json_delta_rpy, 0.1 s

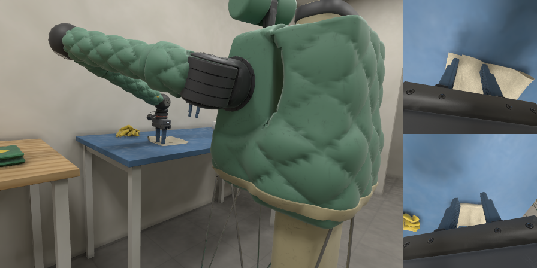R 738 -301 951, 0 17 -98, -94 -34 -6, 40. L 671 -11 822, 4 0 -100, 100 0 4, 41. Base. Camera -346 670 1040, 71 -69 -14, -69 -72 4

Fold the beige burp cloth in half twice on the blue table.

{"left": {"position": {"x": 0.8, "y": 0.1, "z": -2.1}}}
